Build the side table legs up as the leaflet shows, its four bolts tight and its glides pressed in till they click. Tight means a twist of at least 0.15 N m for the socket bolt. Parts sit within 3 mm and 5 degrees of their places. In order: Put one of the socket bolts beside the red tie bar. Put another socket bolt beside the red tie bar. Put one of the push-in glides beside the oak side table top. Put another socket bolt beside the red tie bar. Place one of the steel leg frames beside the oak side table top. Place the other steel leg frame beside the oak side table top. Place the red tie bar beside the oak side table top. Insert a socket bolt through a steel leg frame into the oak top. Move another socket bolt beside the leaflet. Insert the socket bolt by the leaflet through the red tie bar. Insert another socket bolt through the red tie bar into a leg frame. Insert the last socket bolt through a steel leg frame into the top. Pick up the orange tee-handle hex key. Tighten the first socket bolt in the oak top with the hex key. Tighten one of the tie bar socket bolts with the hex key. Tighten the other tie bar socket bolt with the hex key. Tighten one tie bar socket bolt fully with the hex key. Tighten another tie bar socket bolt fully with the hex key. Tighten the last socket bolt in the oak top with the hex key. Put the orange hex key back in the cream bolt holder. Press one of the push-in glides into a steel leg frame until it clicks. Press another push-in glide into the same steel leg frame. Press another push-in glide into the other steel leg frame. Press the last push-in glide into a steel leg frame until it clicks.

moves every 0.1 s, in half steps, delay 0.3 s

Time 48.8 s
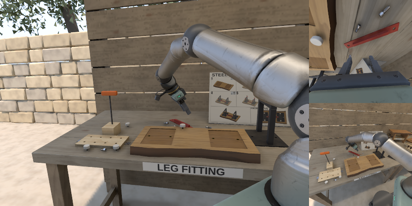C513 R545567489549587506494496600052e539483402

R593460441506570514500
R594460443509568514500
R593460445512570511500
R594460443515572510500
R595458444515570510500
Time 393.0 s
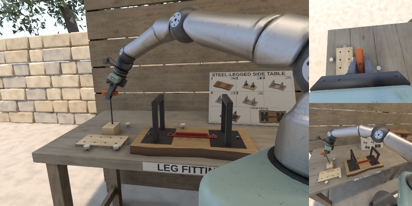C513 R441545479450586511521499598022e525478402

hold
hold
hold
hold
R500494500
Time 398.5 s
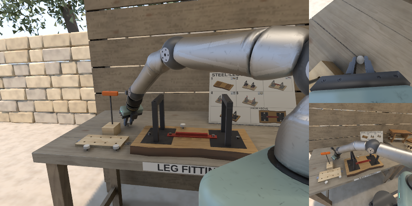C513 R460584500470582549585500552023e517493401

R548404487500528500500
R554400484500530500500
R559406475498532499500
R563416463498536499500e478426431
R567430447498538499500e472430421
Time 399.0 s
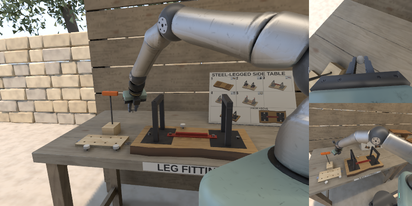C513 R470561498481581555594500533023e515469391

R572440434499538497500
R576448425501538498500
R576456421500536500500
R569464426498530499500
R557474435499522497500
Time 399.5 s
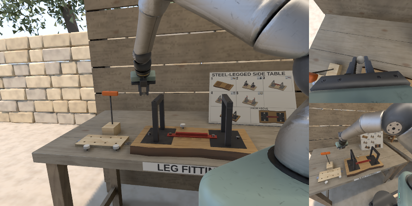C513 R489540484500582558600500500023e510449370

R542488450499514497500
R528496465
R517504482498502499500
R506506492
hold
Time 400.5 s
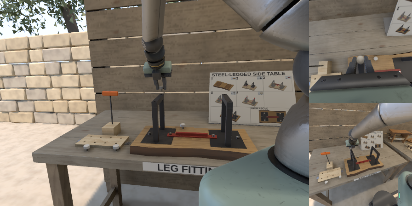C513 R506533465513582556598500478023e510439355

R499512502
R498510499
R500510500
R500510500
R500510500
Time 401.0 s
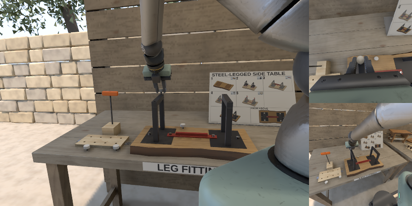C513 R506537465514582556597499478023e508441356

R499510502
R501506503
hold
hold
R499506502
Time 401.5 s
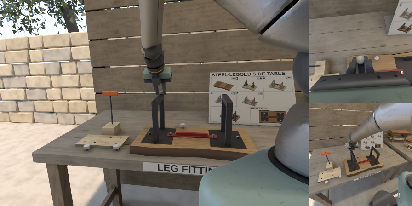C513 R506539465513582556597499478023e508442357

R499512502
R499516502
R499516502
R499520502
R499522502
R499516502
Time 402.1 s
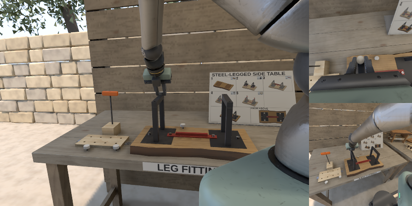C513 R506540465513581557597499478023e507443357

R499508502
R499502502
R499500502
R499498502
hold
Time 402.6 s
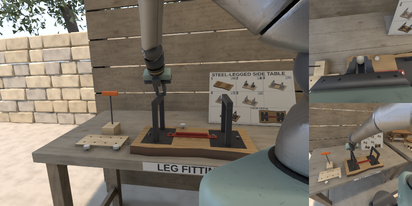C513 R506540465514582556597499478023e507442357

hold
hold
R499504502
R499508502
R499512502
R499520502
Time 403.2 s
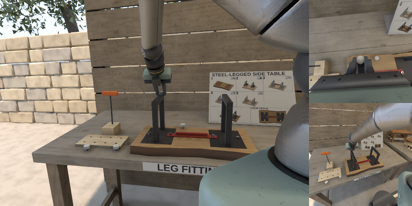C513 R506540465514582556597499478023e507442357

R499524502
R499526502
R499518502
R499508502
R499502502
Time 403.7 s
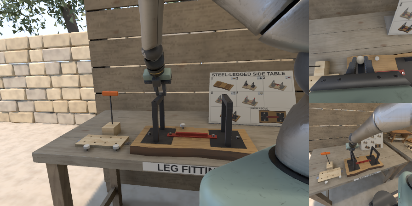C513 R506540465513581557597500478023e506443357

R499500502
R499498502
hold
hold
hold
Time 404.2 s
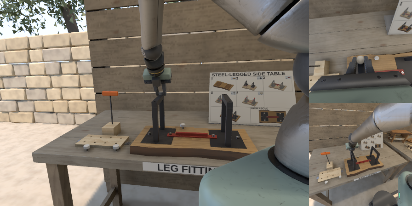C513 R506540465514582556597499478023e507442357

R499502502502500501515
R499504502
R499504502500500500500
R500502500
hold
hold
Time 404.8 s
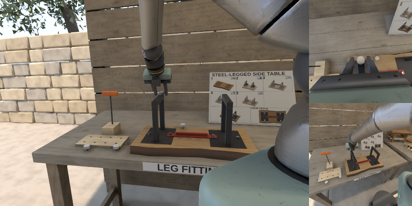C513 R506540465513582556597499478038e507443357

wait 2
R500488500
R500476500495500502500
R501476498479500505500
R501482498461500509500
R501488498445500514500
R500494496437500516500
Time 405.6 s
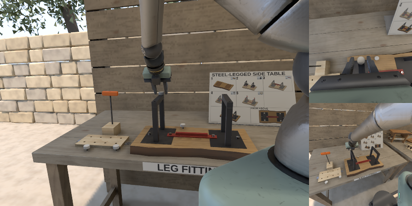C513 R505537465513584553597499478038e511440359

R500496496442500515500
R499496497458500511500
R499498497477500506500
R501500498492500502500
hold
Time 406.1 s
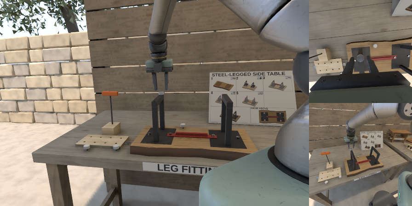C513 R506534464502600506597500478038e524444379

hold
R499502502500500500462
hold
R500500500
hold
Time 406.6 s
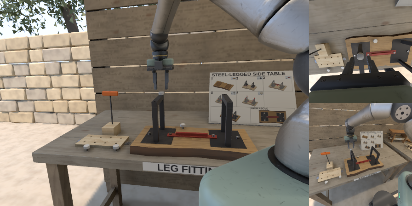C513 R506534464500600500597500478033e525445381

hold
hold
R500508500
R500518500
R500520500
R500516500
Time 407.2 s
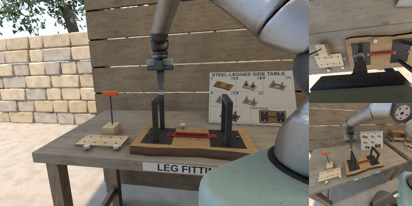C513 R506534464500600500597500478000e525446381

R500514500
R500518500
R500520500
R500522500
hold
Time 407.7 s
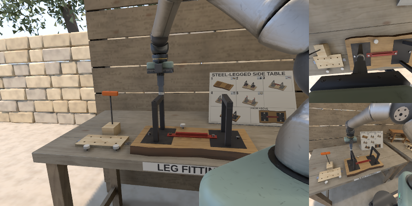C513 R506537464500600500597500478000e524446381

hold
R500516500
R500510500
R500500500
R500494500
R500492500
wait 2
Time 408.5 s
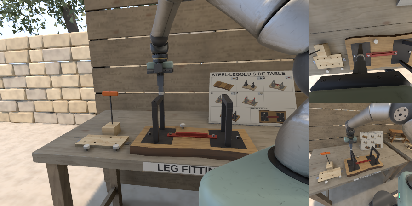C513 R505537464500600500597500478000e524446381

hold
R500502500
R500504500
R500510500
R500514500
R502516501
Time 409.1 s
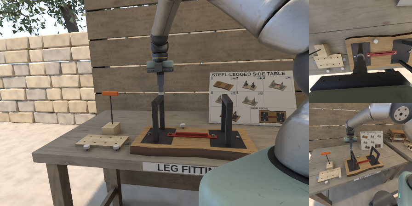C513 R506536464500600500597500478000e525446381

R500522500
R500526500
R500530500
hold
R502526501
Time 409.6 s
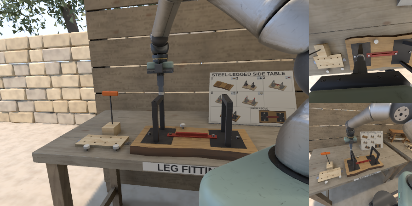C513 R506537464499600500597501478000e524446382

R502518501
R502508501
R502498501
R502492501
R500490500
hold
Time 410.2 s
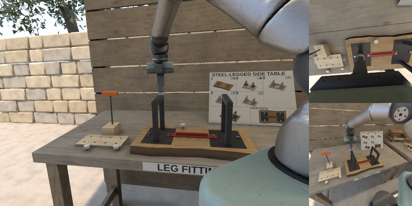C513 R505537464500600500598500478000e525446381

hold
hold
R496494498500496500500
R490488497500492500540
R475480496498478499540
R456478493496460500532e488510501
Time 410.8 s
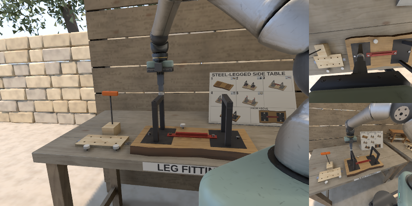C513 R506536464500600500598500478000e525446381

R438486485494438499500
R427496479492420498500
R428514477492412498500
R432534475493408496500
R432546470493406496500
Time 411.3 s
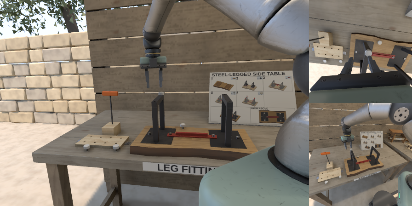C513 R494531461501600496598499518045e522449382

R430552469496408495500
R428556469497408496500
R423556466499408497500
R420556467499408497500
R419556466499408497500
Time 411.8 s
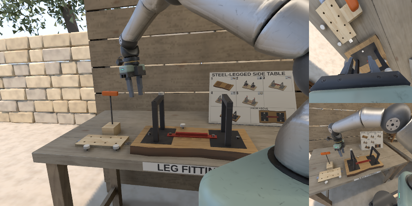C513 R475542453510599495548499588045e514458383

R416558466501408498500
R416556466501408498500
R416556466501408498500
R416558466503408499500
R421558469503414499500e466546479
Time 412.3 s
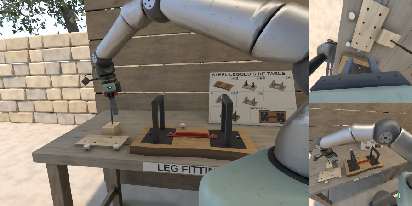C513 R452558444513599505461500592045e503469381

R427556470503422499500e468548483
R444548477503440499500
R465538486502460501500
R480526491502478501500
R490514497500492500500
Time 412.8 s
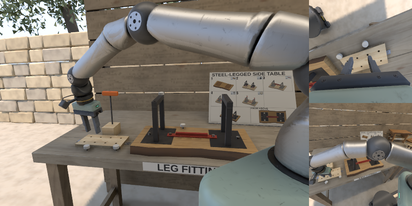C513 R430574435506599515406500535045e495483377

R498508499
hold
hold
hold
hold
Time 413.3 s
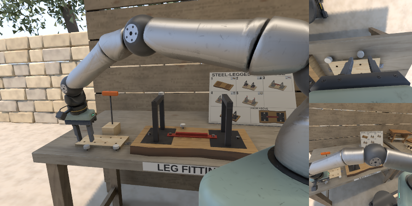C513 R427579433504599517402500521045e494486377

hold
R500498500
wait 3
R500508500
R499516502
R499528502502500501500
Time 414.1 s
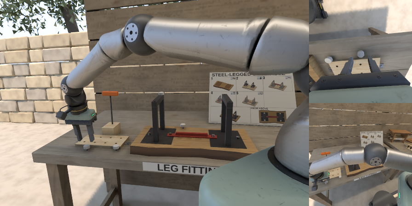C513 R427579433504599517402500521045e494486377

R499536502
R498532499
R498520499
hold
R500502500
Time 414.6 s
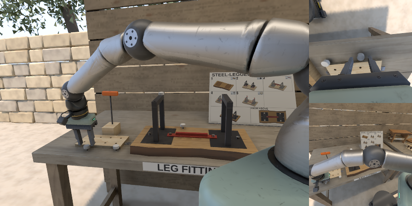C513 R426585434504598517402500521045e493491377

R500500500500500500460
R500500500500500500460
R500500500500500500460
R500500500500500500490
R500500500500500500490
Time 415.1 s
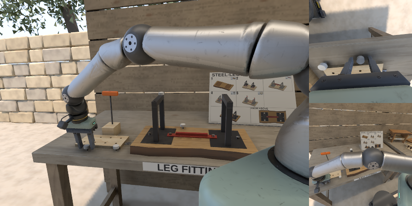C513 R426587433503598517402500521027e493492377

R500500500500500500490
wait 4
R504492500
R509482500
R522468501
R539456498
R560442498
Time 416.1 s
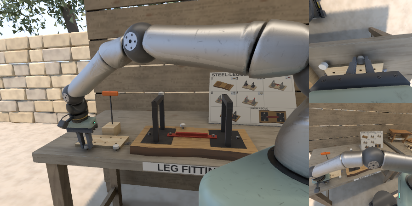C513 R427585433503598517402499521023e493489378

R579432497
R590424496
R595420496
R597422497
R598422495
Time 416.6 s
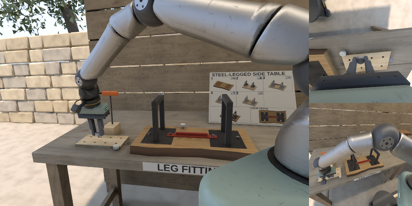C513 R445568433503598518402499521023e505462377

R596422495
R593424495
R591428494
R591434494
R591444494
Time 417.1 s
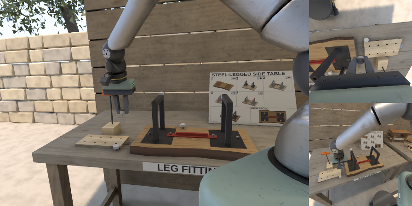C513 R472547432503598518402499521023e525437371

R584458495
R565476496
R547490498
R525502500
R509506500
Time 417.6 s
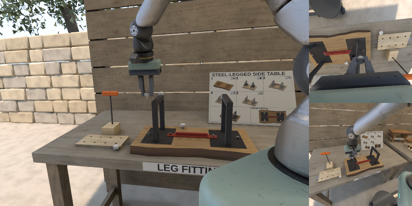C513 R495533430503598518402499521023e542425363

hold
hold
hold
R498508499500502500500
R498514499
R498514499
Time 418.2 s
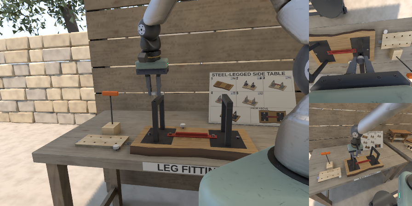C513 R498534430503598517402500521023e543424362

R497510501
R499510502
R500510500e490502497
R500508500e490502497
R500508500e496502503
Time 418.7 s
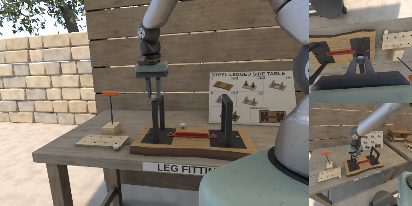C513 R498537430504598517403500522023e542425364

hold
hold
hold
R498506499
R498514499
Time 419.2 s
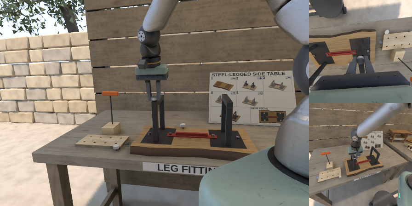C513 R498539430504598517403500522023e540426364

R500518500
R500520500
R501524498
R501526498
R501516498
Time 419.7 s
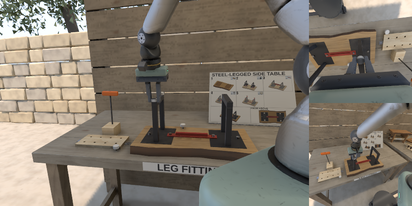C513 R498540430503598518403499522023e540426364

R501504498
R501498498
R501494498
hold
hold
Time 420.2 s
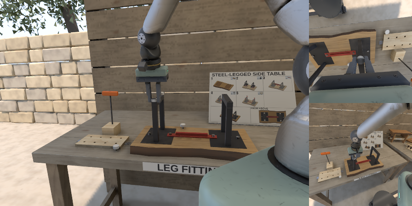C513 R498540430503598518403499522023e540426364

R498496499500500500515
R498498499
R501500498
hold
hold
hold
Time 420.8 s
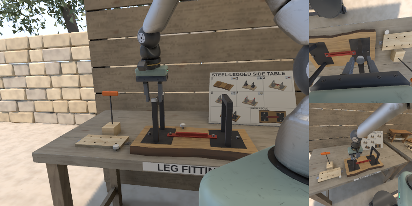C513 R498540430503598518403499522038e540426364

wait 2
R500494500
R496484498500498500507
R485468494500496500500
R473458490497494501500
R456464488493490501500
R443482488491488500500
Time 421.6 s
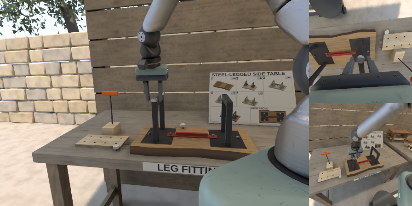C513 R497538429503598518402499521045e541425363

R432516491488488501500
R428548495488490501500
R432578504490490502500
R434598508493488501500
R438606510495488502500
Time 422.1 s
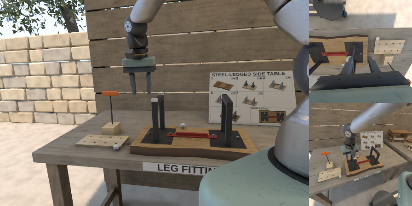C513 R483534427501599510401500512045e535430368

R441604509495488502500
R445598509495490502500
R450592509495490502500e451578533
R462578507497492501500e461566522
R475560505499496502500
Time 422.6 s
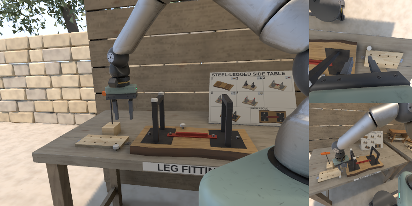C513 R465561429501600503400500501045e520451383

R486538504499498502500
R493518501
R498506499
hold
hold
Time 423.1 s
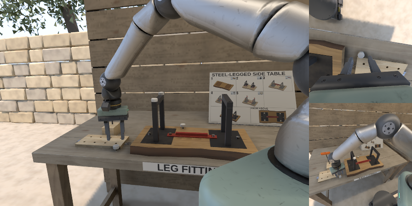C513 R457579430500600500400500496045e514464387

R500500500
R500502500
R500508500
R500516500
R500528500
R500534500500498500500
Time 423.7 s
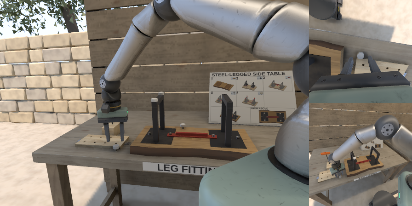C513 R457580430500600500400500496045e513464387

R500528500
R500518500
R499510502
hold
hold
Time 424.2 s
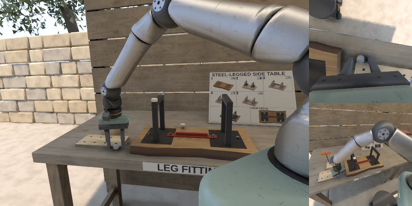C513 R457587430500600500400500495045e512469389

R501498498500500500460
R501500498500500500460
R500500500500500500464
hold
hold
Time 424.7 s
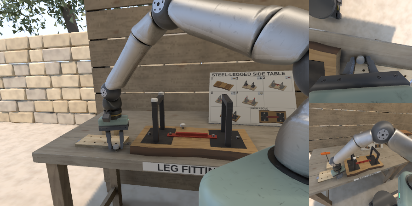C513 R458587430500600500400500495023e512469389

hold
R496492500501502503500
R499484497501508503500
R510466490500522500500
R525452479500538500500
R539436469500558500500
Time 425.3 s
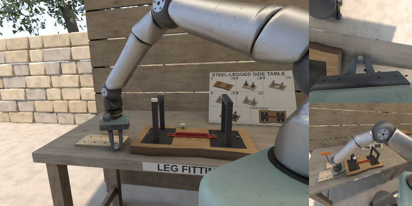C513 R458585430499600500400499498023e512467388

R555426461498574499500
R567424459498584499500e527410437
R576426459498590499500
R583432463498592499500
R594440469498594499500
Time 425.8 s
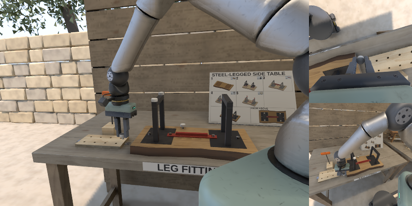C513 R470568421499600500416499554023e518447376

R600446474498594499500
R603450480498592499500
R610456489498592499500
R616458494498594499500
R615462500498594499500
